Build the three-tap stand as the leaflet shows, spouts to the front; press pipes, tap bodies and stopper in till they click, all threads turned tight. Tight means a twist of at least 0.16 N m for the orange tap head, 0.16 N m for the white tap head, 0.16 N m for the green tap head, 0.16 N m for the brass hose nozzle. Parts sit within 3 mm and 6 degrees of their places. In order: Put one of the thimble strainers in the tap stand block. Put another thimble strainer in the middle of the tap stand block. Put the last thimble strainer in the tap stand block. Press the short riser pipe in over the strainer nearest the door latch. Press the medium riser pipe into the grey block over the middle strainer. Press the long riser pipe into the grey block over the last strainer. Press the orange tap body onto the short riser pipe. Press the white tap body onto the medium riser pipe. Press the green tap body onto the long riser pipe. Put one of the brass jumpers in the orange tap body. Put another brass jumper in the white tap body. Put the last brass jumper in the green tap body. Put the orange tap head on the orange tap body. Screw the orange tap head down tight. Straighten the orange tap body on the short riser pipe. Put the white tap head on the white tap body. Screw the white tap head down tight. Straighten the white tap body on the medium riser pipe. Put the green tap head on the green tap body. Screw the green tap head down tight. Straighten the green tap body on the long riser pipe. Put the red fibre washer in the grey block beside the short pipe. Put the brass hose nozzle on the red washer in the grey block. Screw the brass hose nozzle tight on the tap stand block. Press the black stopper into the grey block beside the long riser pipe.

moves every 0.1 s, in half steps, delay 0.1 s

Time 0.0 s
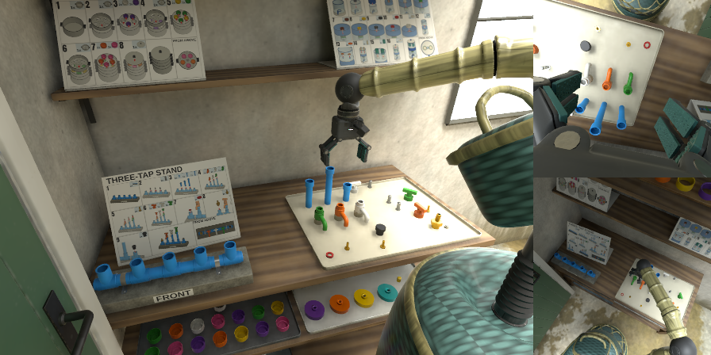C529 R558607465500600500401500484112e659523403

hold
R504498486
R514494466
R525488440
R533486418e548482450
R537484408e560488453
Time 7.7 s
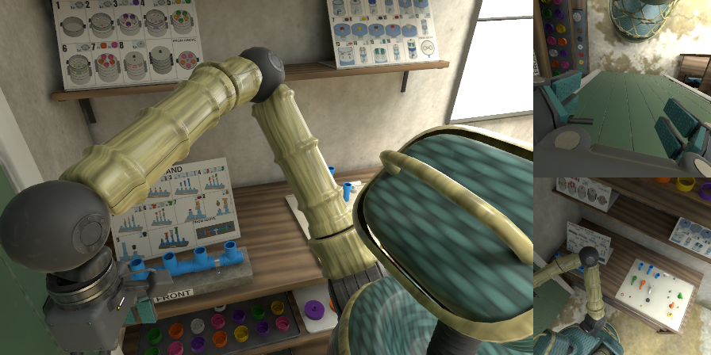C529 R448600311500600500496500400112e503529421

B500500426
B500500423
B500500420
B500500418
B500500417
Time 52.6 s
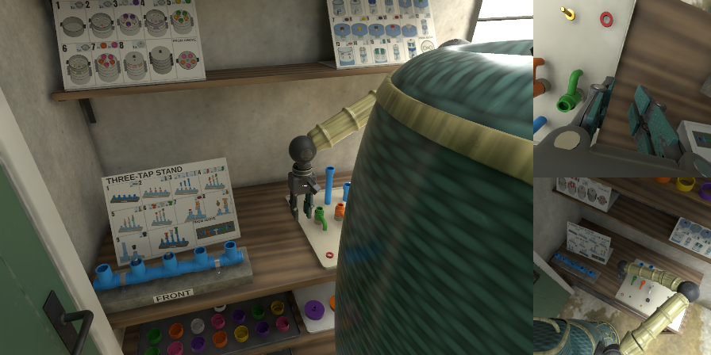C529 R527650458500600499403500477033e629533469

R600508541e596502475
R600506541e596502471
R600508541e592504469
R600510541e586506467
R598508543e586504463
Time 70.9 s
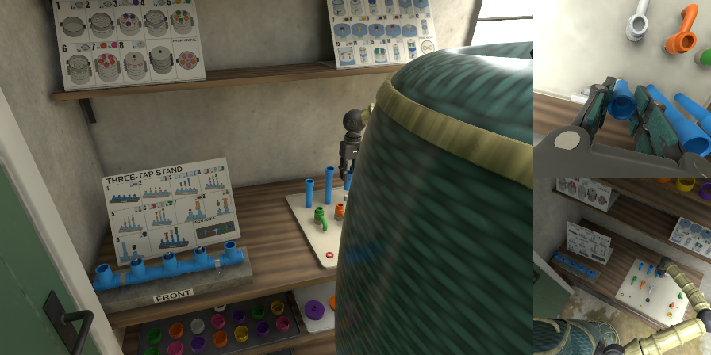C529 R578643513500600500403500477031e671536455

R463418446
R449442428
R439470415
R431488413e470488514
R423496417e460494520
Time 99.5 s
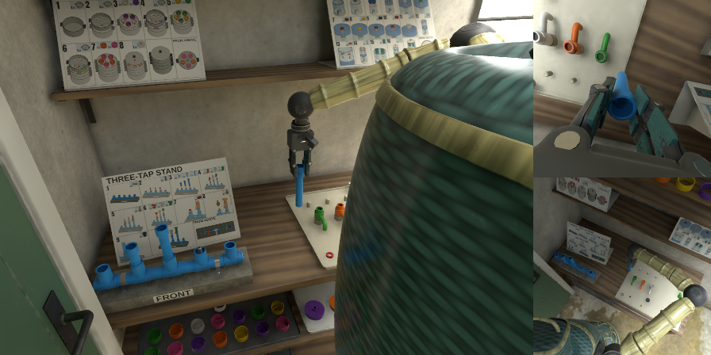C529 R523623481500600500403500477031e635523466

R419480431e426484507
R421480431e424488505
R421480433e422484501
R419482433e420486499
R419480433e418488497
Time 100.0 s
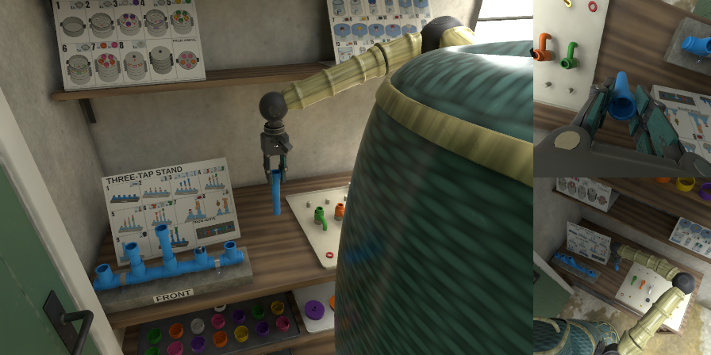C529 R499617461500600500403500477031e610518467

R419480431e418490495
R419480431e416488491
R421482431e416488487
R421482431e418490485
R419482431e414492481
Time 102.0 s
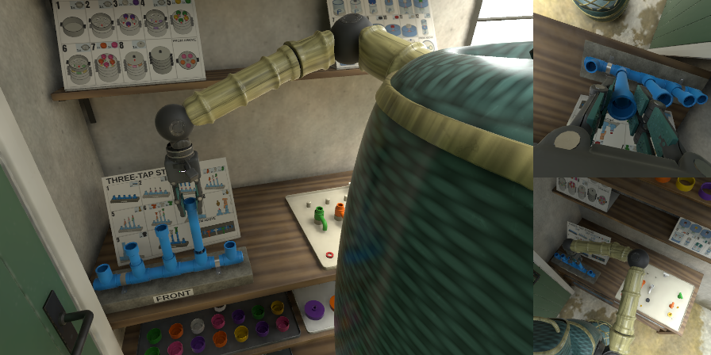C529 R445614415500600501403500477031e552516453

R500524500e498518504
R502524500e496514502
R500514500
hold
hold
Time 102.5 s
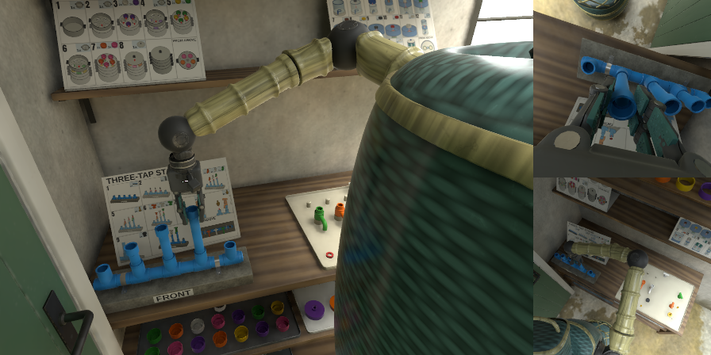C529 R445619415500600501403500477031e551519454

hold
R500508498
R500516498
R500520498
R500524498
hold
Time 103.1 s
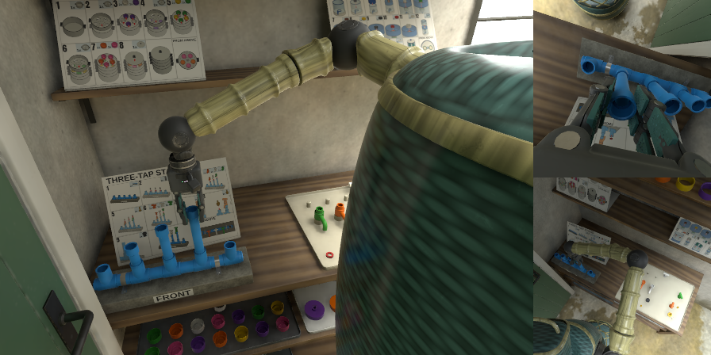C529 R445619415500600501403500477031e551519454

hold
R500518498500500500500
R500512498
R500510498
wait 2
R500510498500500500521
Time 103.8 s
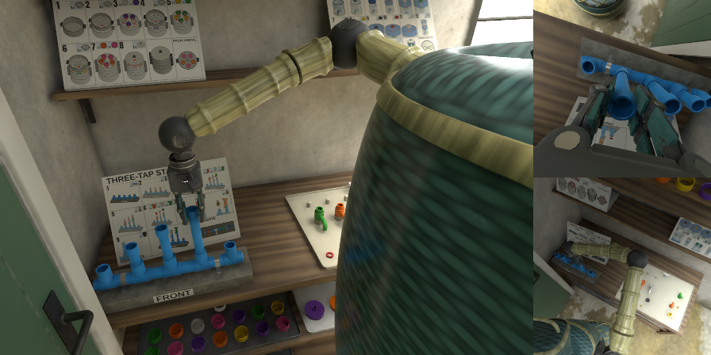C529 R445619415499600501403500477031e551519453

hold
hold
hold
R500498498
hold
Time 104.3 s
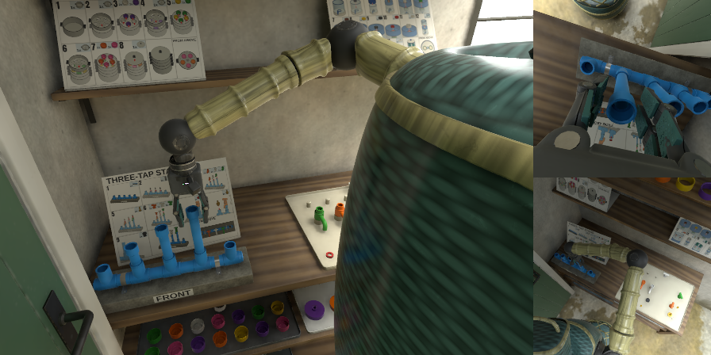C529 R445620415499600501403500477052e551519453

hold
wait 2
R500482500e506498502
R500466500e510490502
R500456500e510482500
R504452502
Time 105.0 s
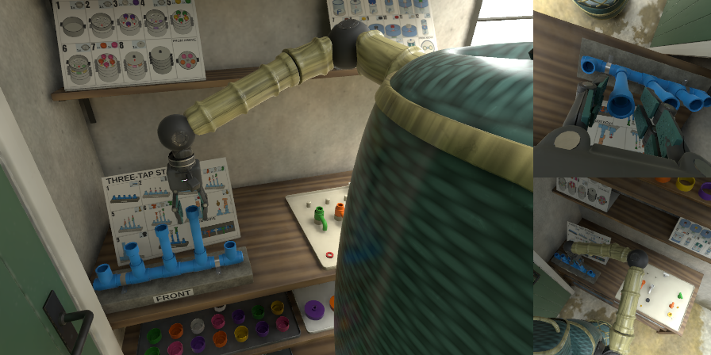C529 R445616415499600501403500477052e552518454

R522458512
R546472524e550480516
R570488539e572488527
R586504549498500500504e588496533
R592516551e594502533
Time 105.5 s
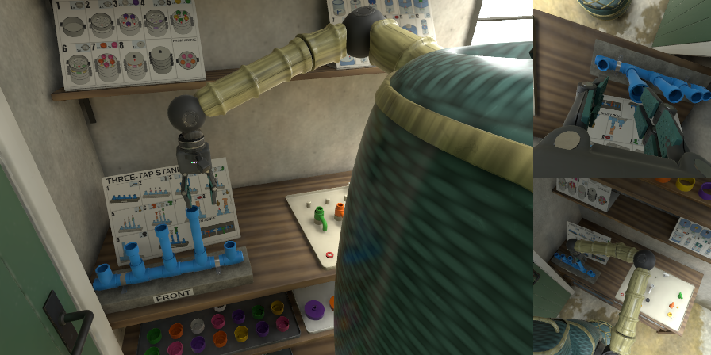C529 R454607420499600501403500477052e563512457

R590524551e590508529
R588530551e586512525
R586534549e584514521
R586536549e584518519
R586536549e584516515
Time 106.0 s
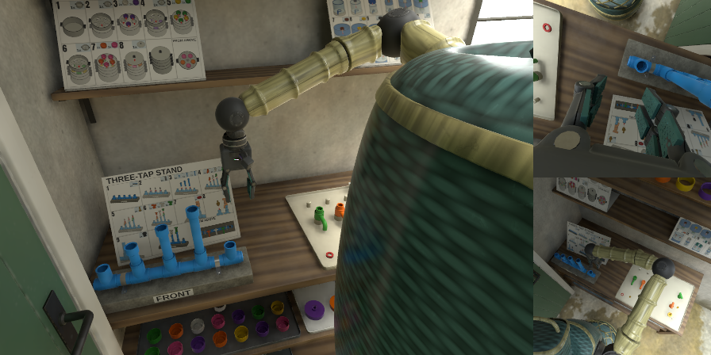C529 R478614434499600500403499477056e588514464

R586536549e582516511
R586536549e584518509
R586536547e586520507
R586536549e586520503
R588538549e584520499
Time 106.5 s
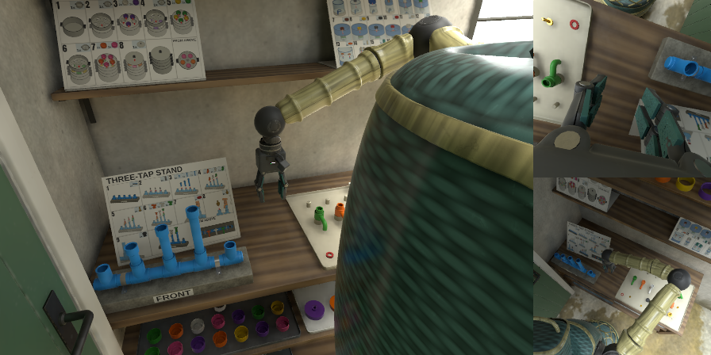C529 R504625449499600500403499477056e616521468

R586536549500500498500e584520497
R586536549e580520493
R586536547e578518489
R586536547e578520487
R586536549e578520485
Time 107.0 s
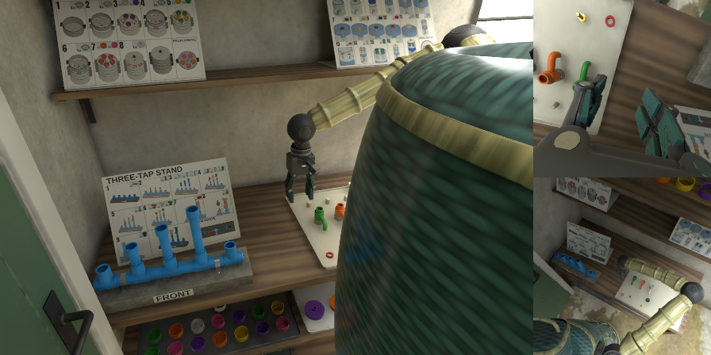C529 R528635463499600500403499477056e639526465

R586538549e576520483
R586536549e572522481
R584536549e570520479
R584536547e562522479
R578536543e558522479
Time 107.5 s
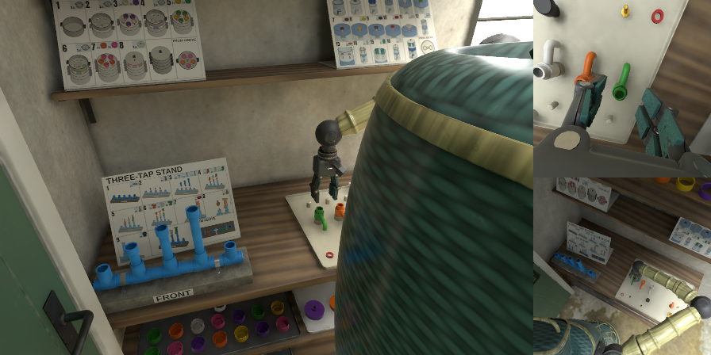C529 R551646476499600500403499477056e659532460

R568534539e544520482
R548534526e530514488
R528528516e516512494
R512516506
hold
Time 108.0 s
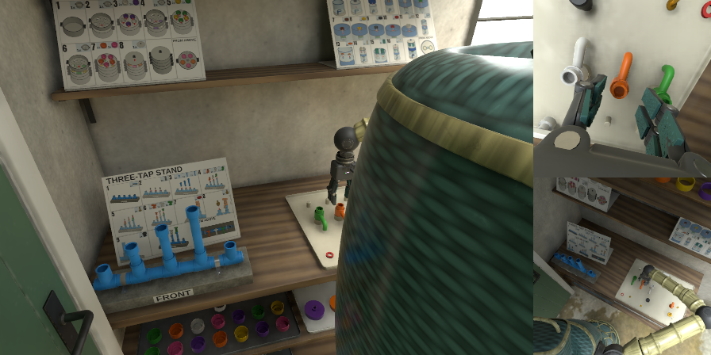C529 R565655484500600500403500477056e666537457

R500498500
hold
R498502500
R498518500
R496536500500498500500
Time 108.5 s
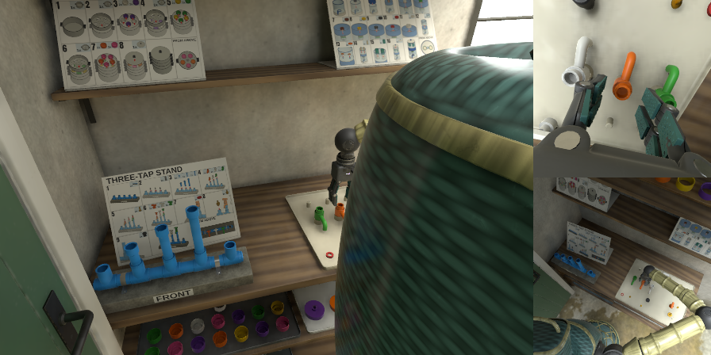C529 R565655484500600500403500477056e666537457

R496546500
R498546500e484524510
R500540500500500500500e492524506
R500534500
R500520498
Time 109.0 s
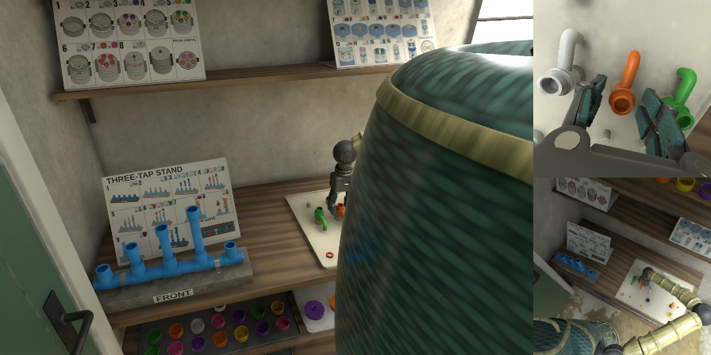C529 R565668485500600500403500476056e662543460

hold
hold
R500498498500500500460
R500500500500500500460
R498500500500500500460
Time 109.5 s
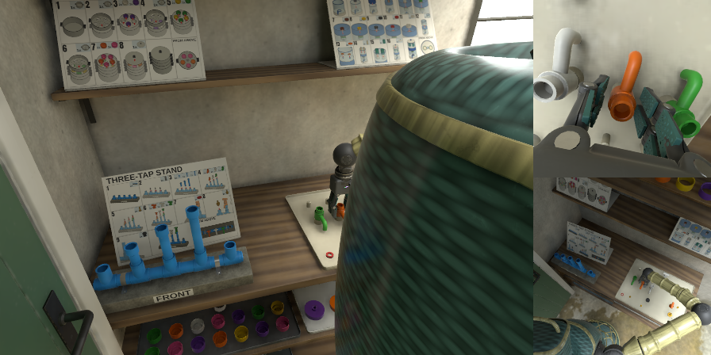C529 R565668484500600500403500476040e662543460

R498500498500500500466
hold
hold
R500472500
R496444498
R480430490e508470494
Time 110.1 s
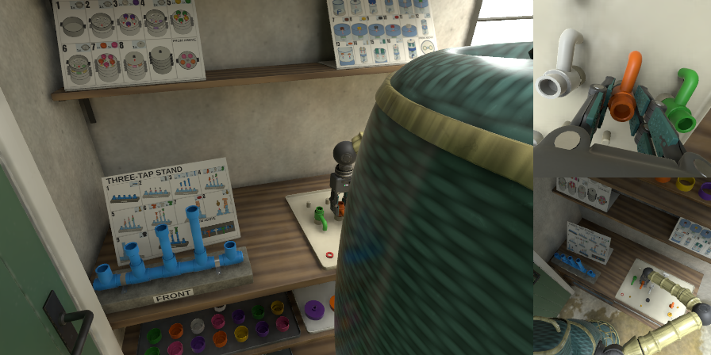C529 R565663484500600500403500476033e663539459

R458428480e488470502
R438432469e470470510
R422438463e448470518
R412446459e438472521
R410452457e430474521
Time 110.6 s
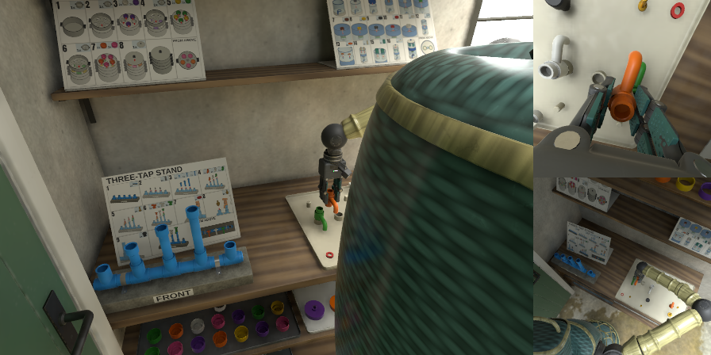C529 R548645476500600500403500476033e653531462

R408456455e424480521
R408458455e422480519
R408458457e420474515
R408458455e420480513
R408456455e418482511
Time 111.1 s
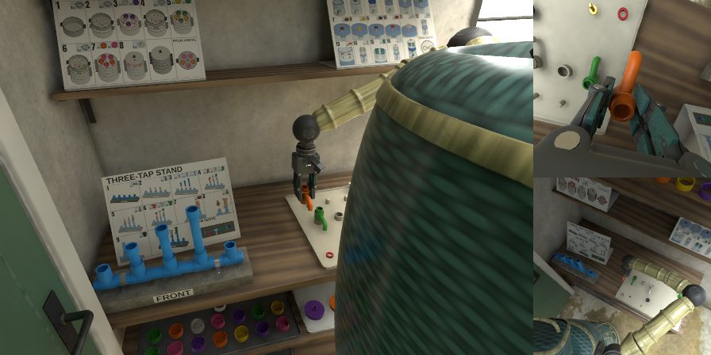C529 R523634464500600500403500476033e632525467

R408460455e414476507
R410460457e414476503
R408458457e416480501
R408458455e418484499
R408458455e414484495
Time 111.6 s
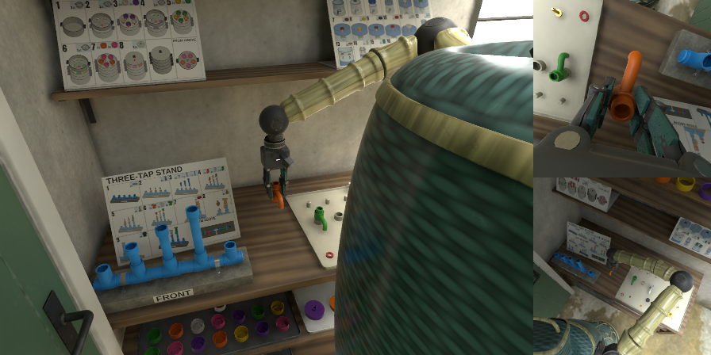C529 R498623452500600500403500476033e608519468

R410458457e414480491
R410458455e414480487
R408458455e416484485
R408458455e414484481
R410458455500502500500e416484479
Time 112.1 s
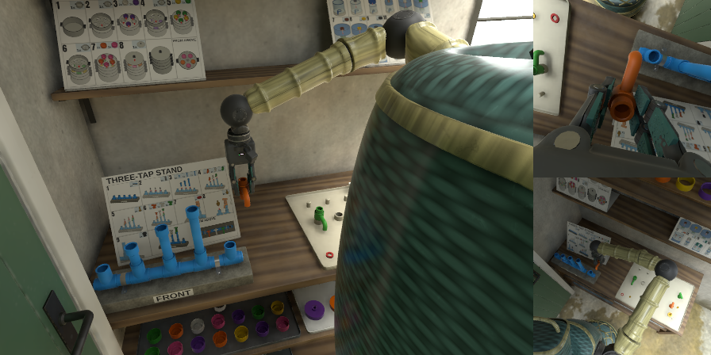C529 R473611440500600500403500476033e585514464

R410460455e414486475
R408462455e414488471
R406466455e414492469
R404470455e414496467
R404480453e412500463
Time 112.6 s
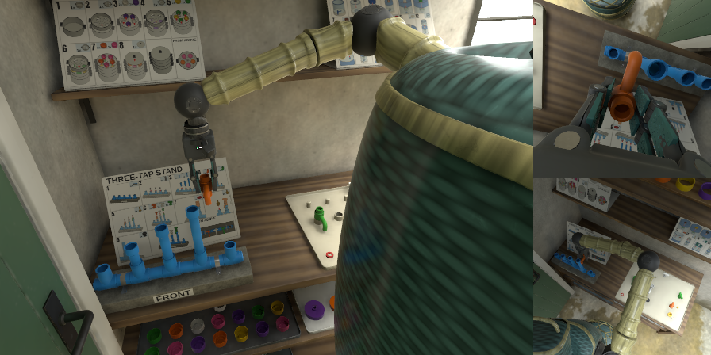C529 R450602429501600500403501477033e565512458

R404498453e412512461
R404512453e410524459
R406528455e412530457
R408538457e412534453
R412544457e414540451
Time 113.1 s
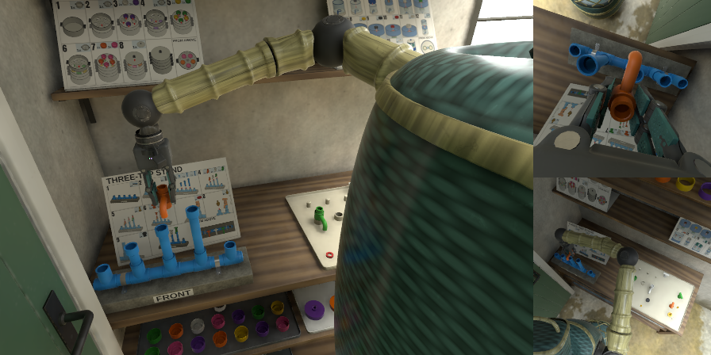C529 R424605416501600500403501477033e540516446

R414548457e420544449
R420554461e426548449
R428556467e434550451
R450550478
R474540488
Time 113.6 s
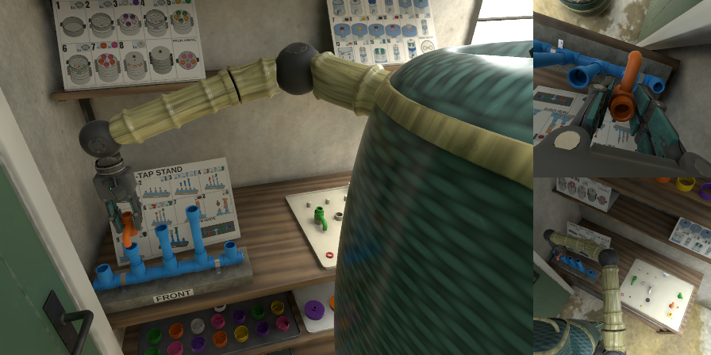C529 R402619405501600500403501477033e516531430

R492522498
hold
hold
hold
hold
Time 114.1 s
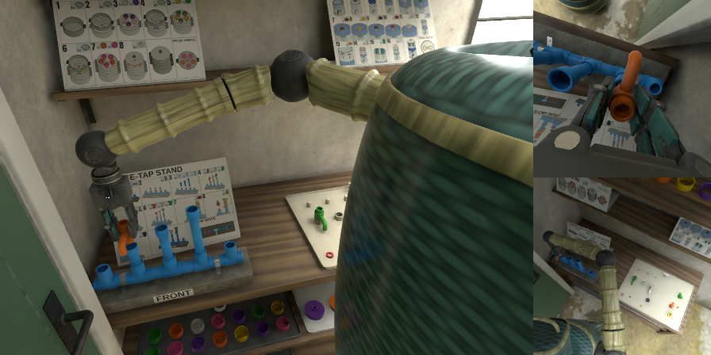C529 R401622405500600500403500477033e514532429

hold
R502500500
R502500502
hold
hold
hold
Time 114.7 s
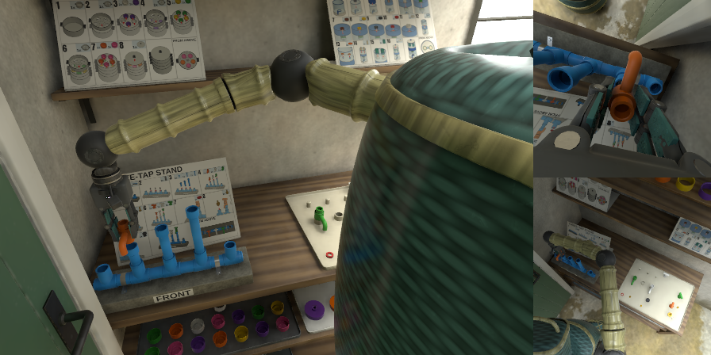C529 R401622405500600500403500477033e515532429

R500514498498500500500
R500528498496500500500
R500532498e500528504
R500528500
R500526500
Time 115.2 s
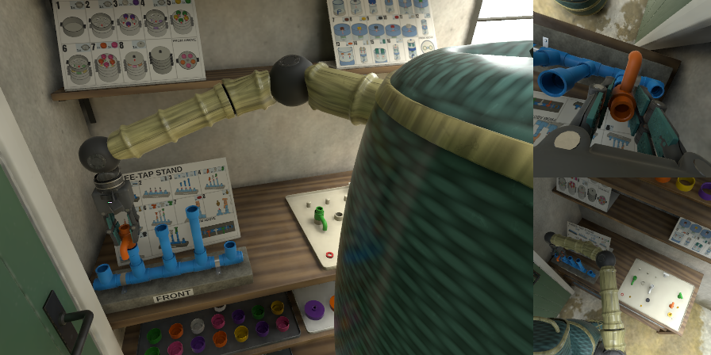C529 R401628405500600498403500477033e514537429

R500522500
R500514500
hold
R500506500
hold
hold
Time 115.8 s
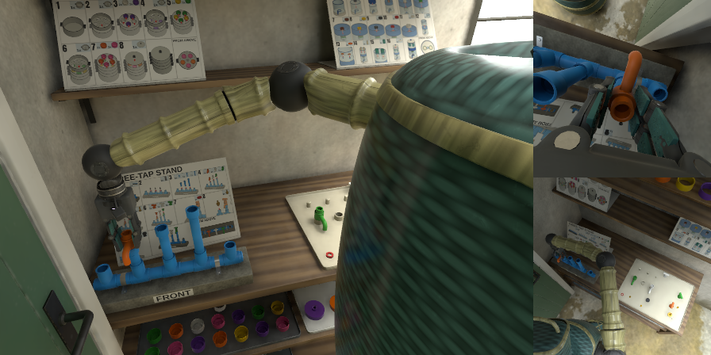C529 R401631405500600498403500477033e514538429

R500510500
R500516500
R500520500
R500524500
R500522500500498500500
hold
R500516500
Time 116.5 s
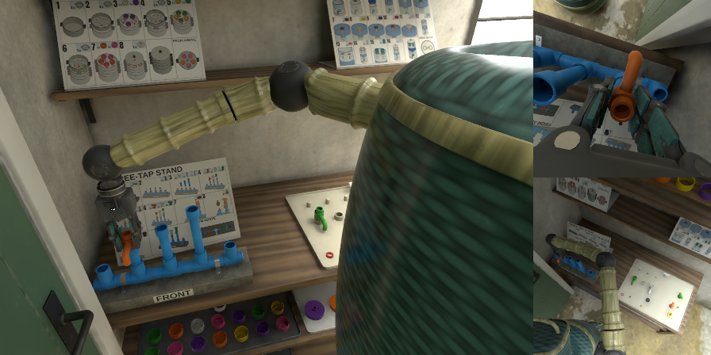C529 R401631405500600498403499477033e514538429

R500510500
R500508500
hold
hold
R500508500500500500519
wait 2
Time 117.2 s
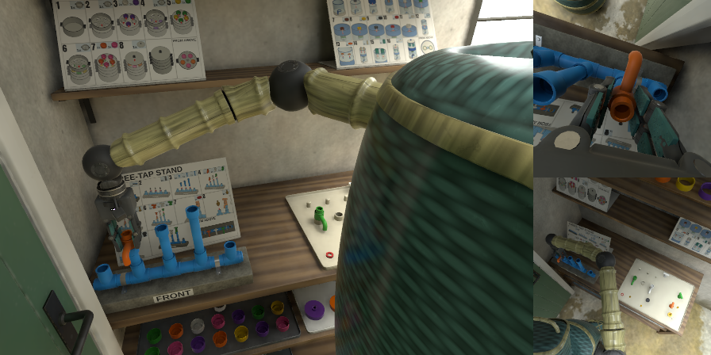C529 R401631405500600498403499477033e514538429

hold
hold
hold
hold
hold
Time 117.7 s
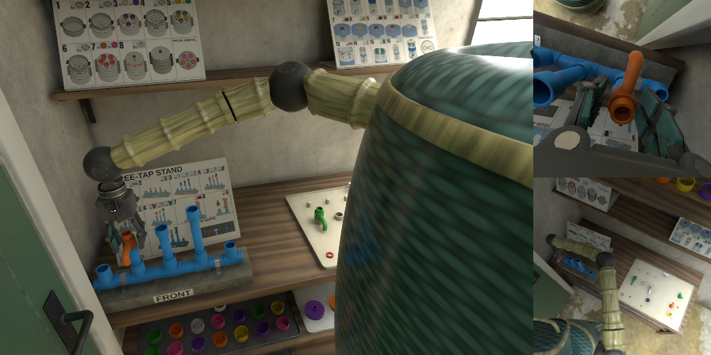C529 R401632405500600498403499477052e514538429

R500482500e506496504
R500462500e506486504
R502448500e506470502
R506444500e510464504
R524442510e526464520
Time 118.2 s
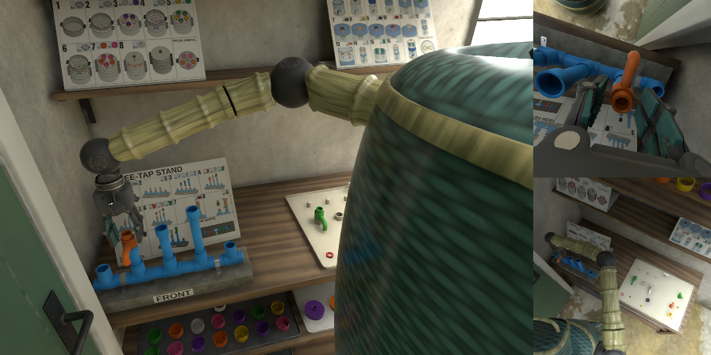C529 R401626405500600498403499477052e515535430

R546448522
R570452535
R588456539500500500504e579454557
R596464541e587462559
R598474543e587468555
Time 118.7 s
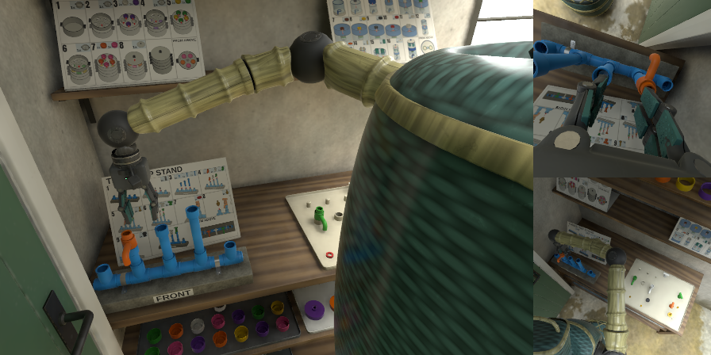C529 R415612411499600499403499477055e529523440

R598482545e590472551
R600488547e594478549
R602496545e594484545
R602502545e594488541
R602508547e594492537
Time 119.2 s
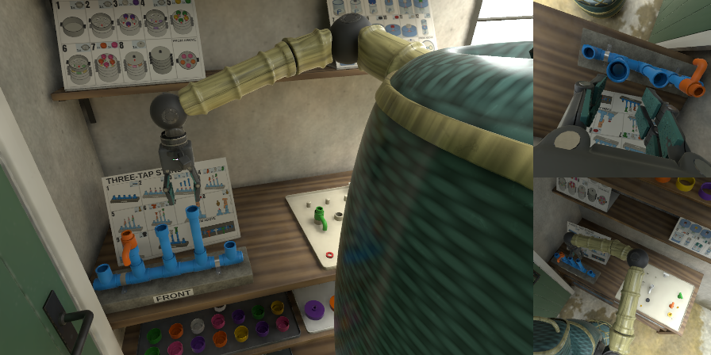C529 R444607424499600499403498477056e560514456

R600514547e594494533
R598520545e592500529
R598524543500500498500e590502525
R598528543e590508523
R596530543e592514521
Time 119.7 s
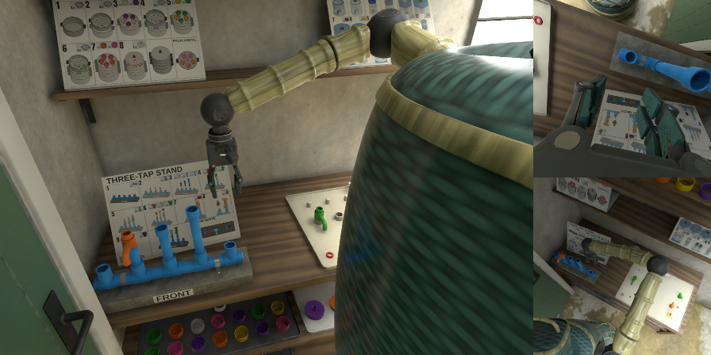C529 R471612437499600499403499477056e585514464

R596534543e590516517
R596534543e588510511
R596532543e590508507
R594532541e588514505
R594532543e590518503
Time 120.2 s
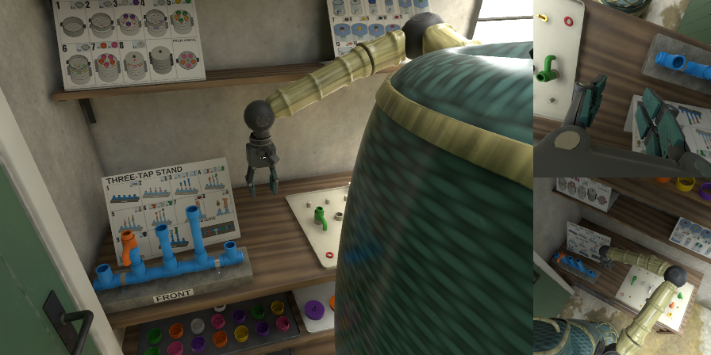C529 R495620448499600499403499477056e606517467

R594532543e590518499
R594532543502500498500e590518495
R596532541e590518491
R594532543e590520489
R594532543e588518485
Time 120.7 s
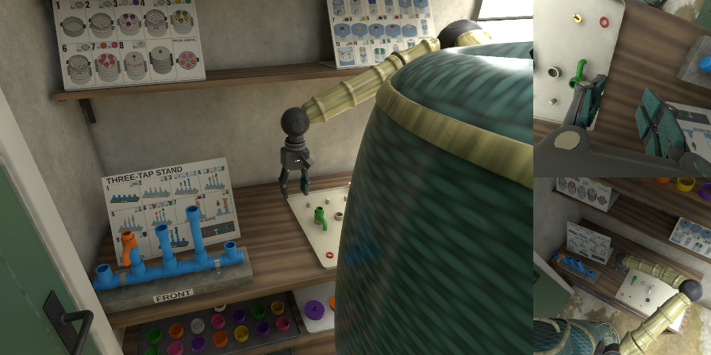C529 R521629460500600499403499477056e631522466

R594532543e586518481
R594532541e586518477
R594532541e582520475
R596532543e578520473
R594532543e576520471
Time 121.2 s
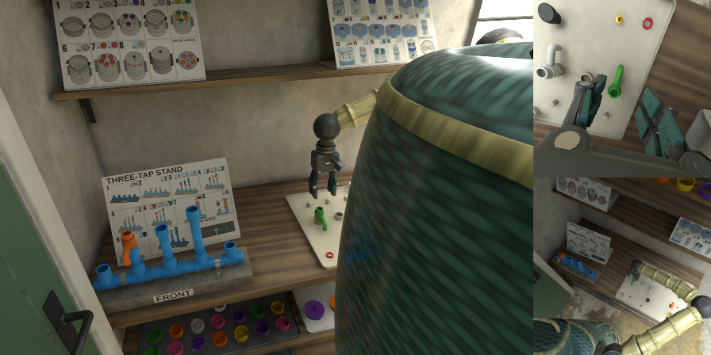C529 R547638472500600499403499477056e655528461

R594532543e574524469
R594532541
R594534541
R586534539e558520469
R574532533e548522472
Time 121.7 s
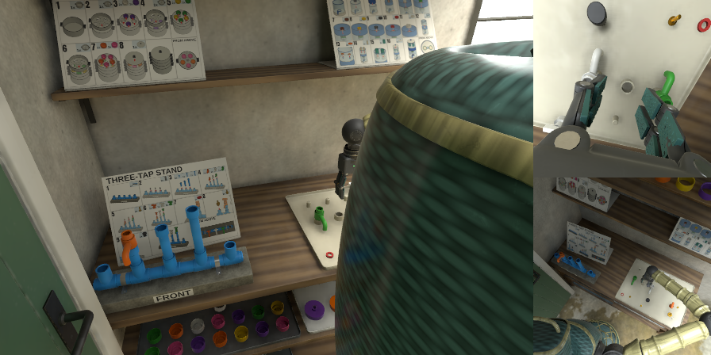C529 R575648485500600499403500477056e678535450

R554530525
R534526516
R516514506
R504504500
hold
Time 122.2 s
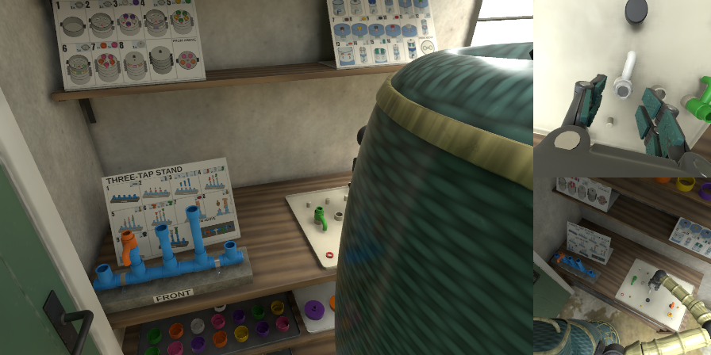C529 R586655490500600499403500477056e683538448

hold
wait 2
R496498498
hold
hold
R498500500
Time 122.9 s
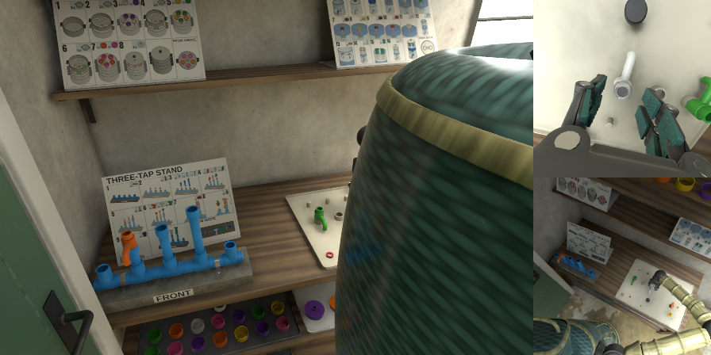C529 R586655490500600500403500477056e682537448

hold
R498502498
R498518498
R498536498
R500544500
R500546500e492522508
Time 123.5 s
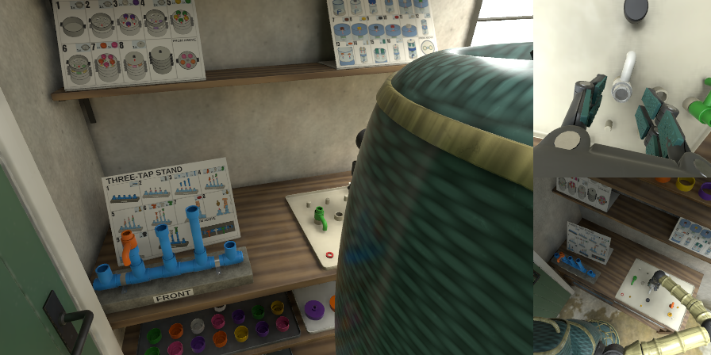C529 R586659489500600499403500477056e680539449

R500542498502500500500
R498534498
R498518500
hold
hold
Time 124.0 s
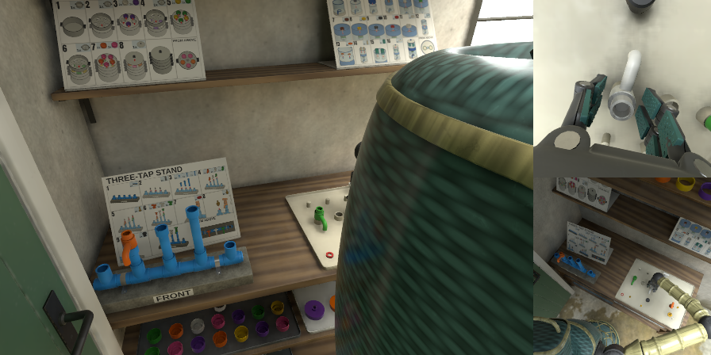C529 R586669490500600500403500477056e678543452

R500498498500500500460
R498500498500500500460
R498500498500500500460
R500498498500500500462
hold
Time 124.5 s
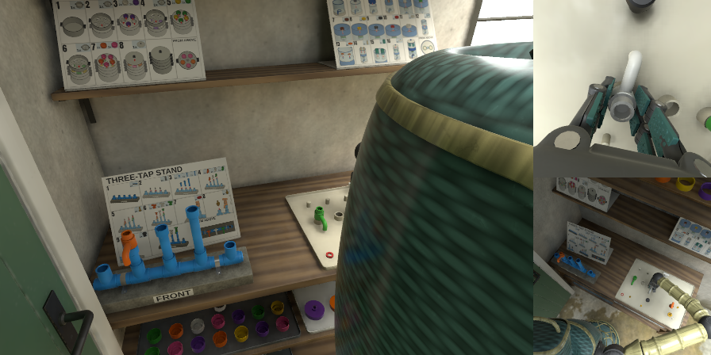C529 R586669489500600500403500477033e678543452

hold
R498472500
R494446498
R474438486e504480496
R446444473e486482508
